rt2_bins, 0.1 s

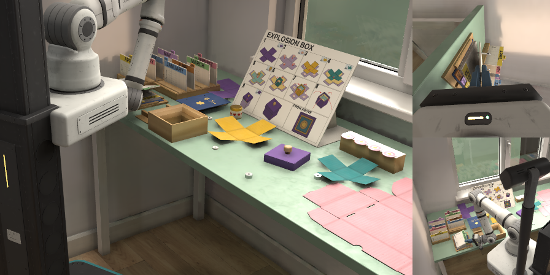R 477 128 26, 76 60 -25, 12 25 96, 3. Base. Camera -1118 -1030 713, 81 43 -40, 47 -88 3

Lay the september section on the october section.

0 128 128 128 128 128 128 255 128 128 128
